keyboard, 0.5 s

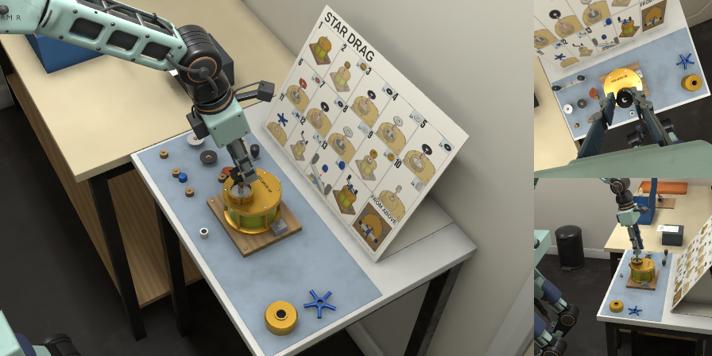R -31 907 807, 24 97 11, 42 0 -91, 35. Base. Camera 1857, 1 76 65, 100 -1 0

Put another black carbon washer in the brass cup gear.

> f16 x4
